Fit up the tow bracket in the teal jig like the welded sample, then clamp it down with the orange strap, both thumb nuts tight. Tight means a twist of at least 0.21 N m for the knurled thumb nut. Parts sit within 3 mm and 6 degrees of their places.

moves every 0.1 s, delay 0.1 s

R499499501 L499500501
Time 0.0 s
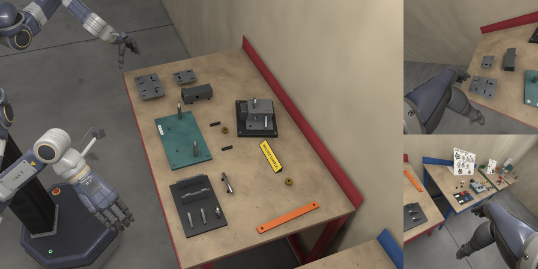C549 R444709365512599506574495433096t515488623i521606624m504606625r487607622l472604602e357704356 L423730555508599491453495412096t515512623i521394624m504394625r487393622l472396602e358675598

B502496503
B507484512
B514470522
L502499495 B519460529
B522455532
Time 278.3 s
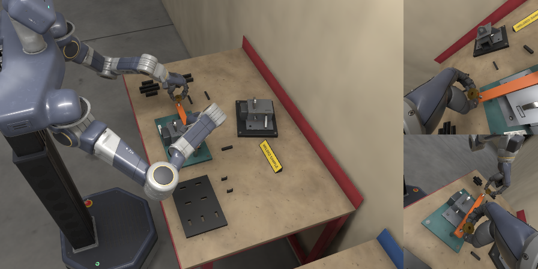C549 R495761474500600500451500587023t515527625i524565625m506565625r490542556l478542550e472709386 L476761528500600500413500451023t515474624i524436626m506435625r490457556l478458551e397745557

hold
R499501500 L499502500
R498502500 L499504500
R498503500 L499505501
R498504500 L499504501
R499504500 L499503500i499509497m499508497
R499503500 L499503500
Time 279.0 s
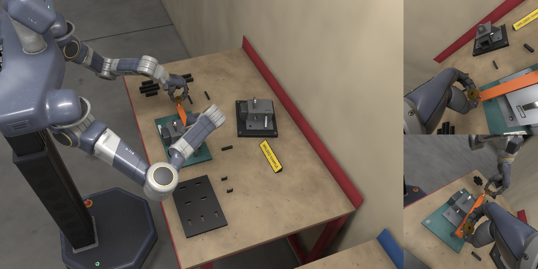C549 R495763474500600500451500587023t515527625i524565625m506565625r490542556l478542550e472711386 L476763528500600500413500451023t515474624i524436625m506435625r490457556l478458551e395746557

R499503500 L499504500
R499503500 L498504500
hold
hold
R498499500
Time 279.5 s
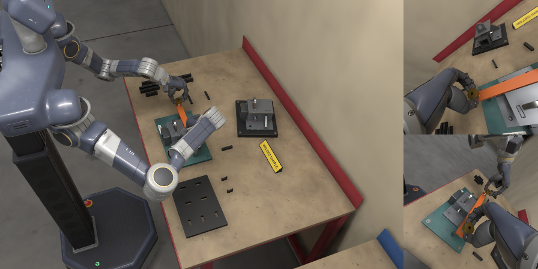C549 R495765474500600500451500587023t515527625i524565625m506565625r490542556l478542550e472711387 L476765528500600500413500451023t515474624i524436625m505435625r490457556l478458551e394747556

L499499500
hold
hold
R499502500 L499502500
R499505500 L499504500
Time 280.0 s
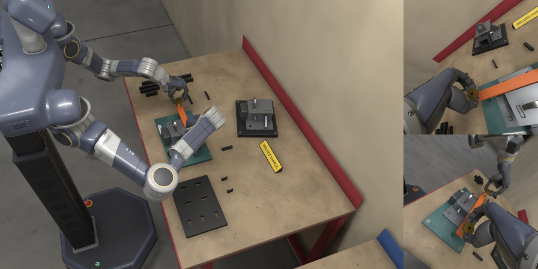C549 R495765474500600500451500587023t515527625i524565625m506565625r490542556l478542550e472711386 L476765528500600500413500451023t515474624i524436625m505435625r490457556l478458551e394747556

R499506500e502499503 L499506500
R499505500500503501500 L499506500499504500500
R499503500499521500500 L498503500499522500500e484497512
R498501499499540500500 L498500500500540500500
R498499499500545500500 L498501499500545499500
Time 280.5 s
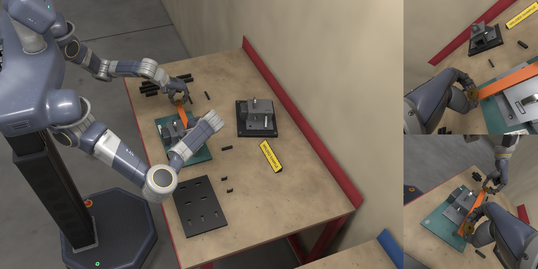C549 R495768474500600499472501596023t515527625i524565625m506565625r490542556l478542550e468712381 L476768528500600500404500472023t515474624i524436625m505436625r490457556l478458551e387746560

R498500500500543500500e486503481 L498501499500543499500e488482526
R498500500500541499500e482522491 L498500499500542500500
R498500500500541499500e482532500 L498500500500542500500t500482495
R498500500500543500500 L498501500499543500500
R498499500500545500500 L498501500499545500500
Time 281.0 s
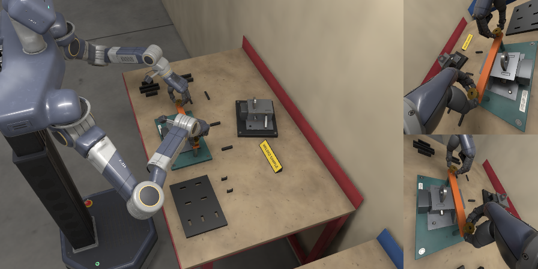C549 R495768474500600500543500590023t513527624i524565625m506566625r490542556l478542550e461720376 L476768528500600501410500544023t515473624i524436625m505436625r490457556l478458551e385736571

R498499500499547500500 L498500500500547500500
R499500500499549500500 L498500500500549500500
R499500500499545499500t503513497i499494499m499491497 L498501500500545500500t500488497i499507498m500506498
R498499500499527499500t501504499i500498499m500498499 L498500499499527500500t500496499i500502499m500502499
Rt500499500i500501500m500501500 Lt500501500i500499500m500499500
